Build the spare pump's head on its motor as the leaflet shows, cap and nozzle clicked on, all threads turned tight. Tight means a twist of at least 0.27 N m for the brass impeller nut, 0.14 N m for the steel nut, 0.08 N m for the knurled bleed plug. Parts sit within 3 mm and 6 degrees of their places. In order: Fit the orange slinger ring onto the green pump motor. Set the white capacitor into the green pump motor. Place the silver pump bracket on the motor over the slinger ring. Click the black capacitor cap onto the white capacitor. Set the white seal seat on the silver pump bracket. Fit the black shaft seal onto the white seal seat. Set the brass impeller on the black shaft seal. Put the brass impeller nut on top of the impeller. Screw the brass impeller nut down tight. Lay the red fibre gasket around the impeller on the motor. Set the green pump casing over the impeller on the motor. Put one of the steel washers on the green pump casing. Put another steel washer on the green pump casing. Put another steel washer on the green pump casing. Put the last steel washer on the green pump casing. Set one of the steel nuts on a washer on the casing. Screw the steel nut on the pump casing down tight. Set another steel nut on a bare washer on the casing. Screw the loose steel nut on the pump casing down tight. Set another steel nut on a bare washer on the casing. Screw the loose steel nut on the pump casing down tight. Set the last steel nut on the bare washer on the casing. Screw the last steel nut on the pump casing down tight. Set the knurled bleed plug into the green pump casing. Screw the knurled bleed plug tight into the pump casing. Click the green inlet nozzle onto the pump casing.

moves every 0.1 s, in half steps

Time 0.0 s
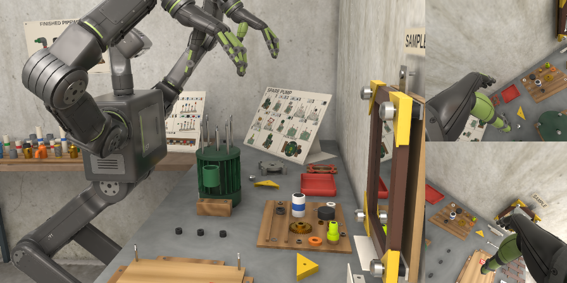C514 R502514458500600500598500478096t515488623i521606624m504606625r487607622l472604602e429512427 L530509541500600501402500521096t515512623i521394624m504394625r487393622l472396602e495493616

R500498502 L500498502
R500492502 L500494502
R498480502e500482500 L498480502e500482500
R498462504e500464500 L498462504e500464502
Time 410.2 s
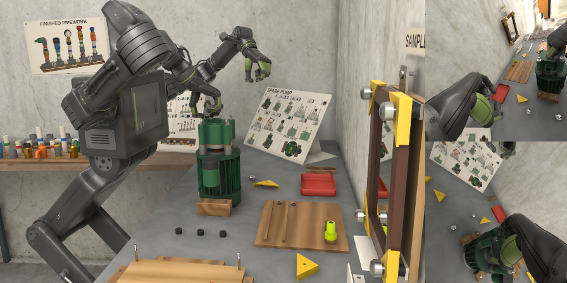C514 R494557540499600498590501543007t518531606i518563608m506543574r490540565l479539559e465501455 L536536595491597477443514581008t518470606i518436608m506456574r490460566l478461560e488533676

R502498500502410500500
R502498500502424500500
R500498500500436500500
R498498500500440500500e507538490
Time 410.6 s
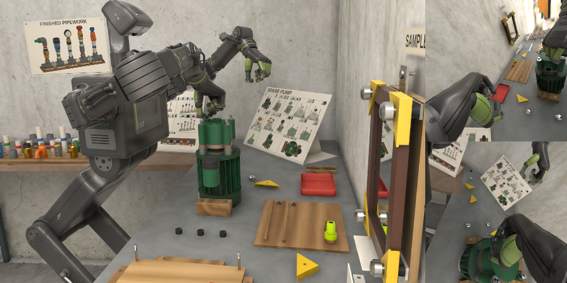C514 R495557540499600499554502584007t518531606i518563608m506543574r490540565l479539559e464515447 L536536595491597477443514581008t518470606i518436608m506456574r490460566l478461560e488533676

R498500498500440500500
R498500498500440498500
R498500500500440498500
R500498500500440500500
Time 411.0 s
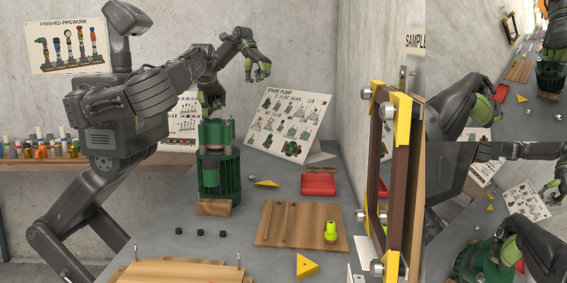C514 R495558541500600499513501599007t518531606i518563608m506543574r490540566l479539559e468523447 L536536595491597477443514581008t518470606i518436608m506456574r490460566l478461560e488533676

R498498500500428500500
R498500500500404500500e551534553
R498500502500386500500
R496498502500380498500
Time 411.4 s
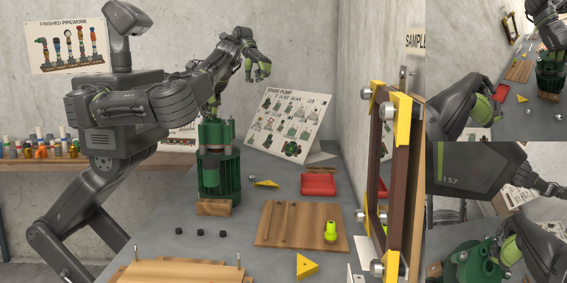C514 R494557541499600499444500583007t518531606i518563608m506543574r490540566l479539559e478531458 L536536595491597477443514581008t518470606i518436608m506456574r490460566l478461560e488533676

R494500502500378498500t499505500i500495500e555504597
R496500500500380498500e545488598
R496498498498402500500i501495500
R496500498498448500500t500498500i500499499
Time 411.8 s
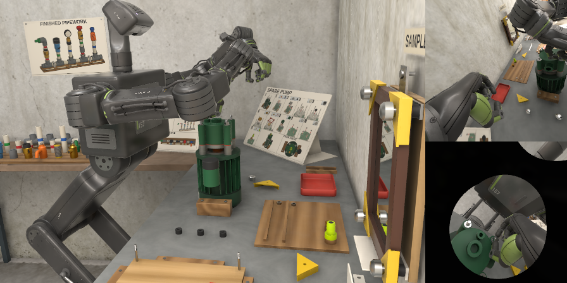C514 R494557542499600499402499521002t518535607i518560608m506543574r490540565l479539559e488531476 L537537595491597477443514581008t518470606i518436608m506456574r490460566l478461560e488533676

R496500498498508498500t500500499i500497498
R498500496498568498500t501504497i501495496m500500497r500500497l500500497e479498445
R500498496500606498500t501507496i501493496l501500497
R502498496500618498500i501494497m500500497e449484403
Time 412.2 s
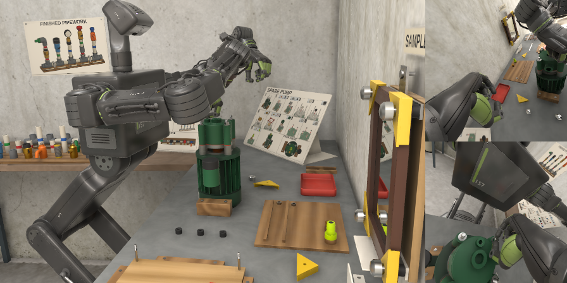C514 R494558541500600499426501567002t517534605i518559607m506543571r491540563l479539557e484531468 L537536595491597477443514581008t518470606i518436608m506456574r490460566l478461560e488533676

R500498494500622500500t501507497i501493497m500500497r500500497l501501498
R500496494502622500500t501506498m500500497l500500498
R498496496502612500500m501500497r499500497l500500498e436458429
R496498496502588500500m501500497r499500497l500500498
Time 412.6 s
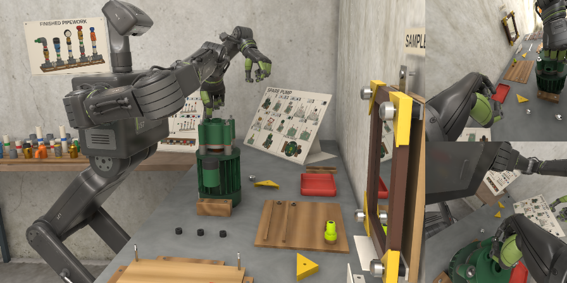C514 R495558541499600498500502600001t517535606i518559608m506543568r490540560l479540554e471525450 L536536595491597477443514581008t518470606i518436608m506456574r490460566l478461560e488533676

R496498498502568498500
R496498498500562498500m500500497r500501497l500501498
R496498498500562500500
R496498498502560500500e474446499
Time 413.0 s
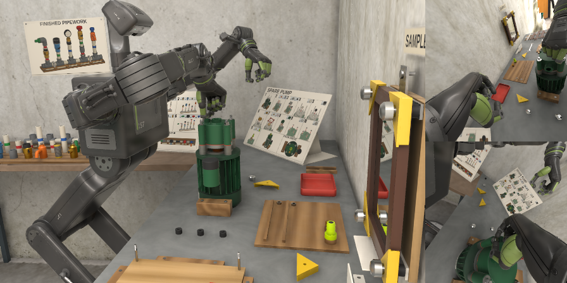C514 R495558540499600498539502592001t517535606i518558608m507543565r490541557l478541552e464516446 L537536595491597477443514581008t518470606i518436608m506456574r490460566l478461560e488533676

R496498498502560498500t501507497i501492496m500501498r500501499l500501499
R496498498500562498500
R494498498500568500500
R494498498500580500500m500501499r500502499
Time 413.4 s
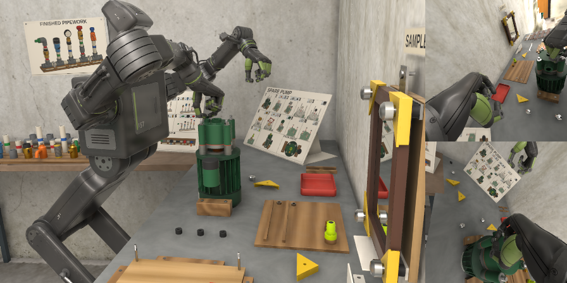C514 R495557540499600499581501558002t517535606i518559608m507544563r490542557l478542551e461504449 L537536595491597477443514581008t518470606i518436608m506456574r490460566l478461560e488533676

R494498500500588500500
R494498500500598500500e511418590
R494498500500610500500
R494498500498616500500
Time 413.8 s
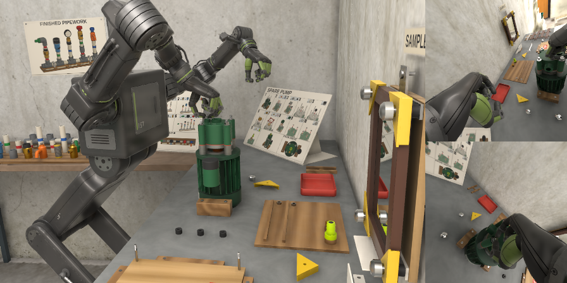C514 R494557539499600500600501498002t517535606i518559608m507545562r490543556l478542551e463488466 L536536595491597477443514581008t518470606i518436608m506456574r490460566l478461560e488533676

R494498502498620500500e509440634
R496498502498622500500
R496498502498620500500e518484609
R496498502498586498500
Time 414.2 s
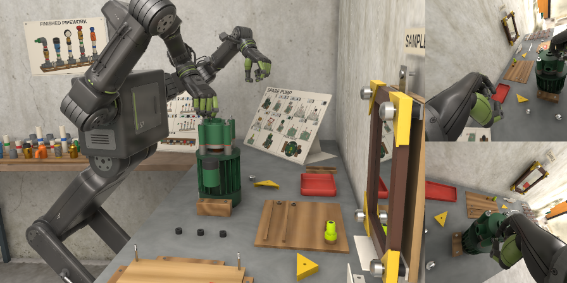C514 R493557540499600499555500417002t517535606i518559608m507545562r490543556l478542551e466480490 L536536595491597477443514581008t518470606i518436608m506456574r490460566l478461560e488533676

R498498500498538498500
R498498500500510500500
hold
hold
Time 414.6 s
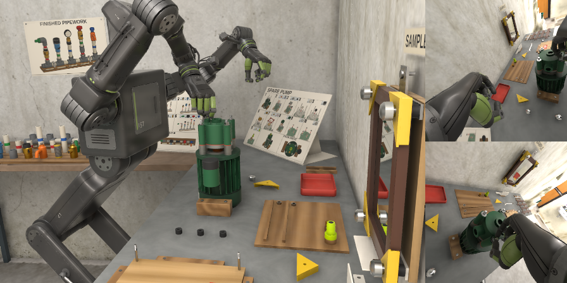C514 R493557540500600499548499412002t517535606i518559608m507545562r490543556l478542551e467480494 L536536595491597477443514581008t518470606i518436608m506456574r490460566l478461560e488533676

R500498500500536500500e521520513
R498498502500582500500e532528532
R498498502500576500500t501503499i501497498
R500500500500534500500t500499500i500501500
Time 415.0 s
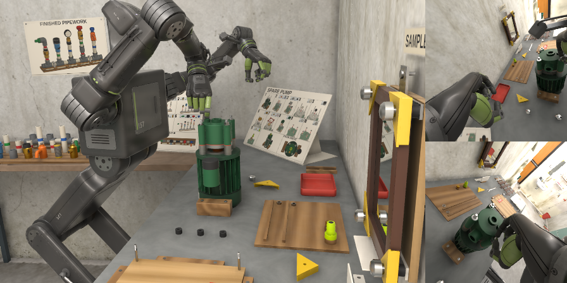C514 R493556540500600499507499400001t517536606i518559608m507545562r490543556l478542551e471483499 L536536595491597477443514581008t518470606i518436608m506456574r490460566l478461560e488533676

Rt500496500i500504500m500500501r500500501
Rt500495501i499505500
R498500498t500497500i499504500m500499504r500498503l501499503
Rt500499500m500498507r500499505l501499504
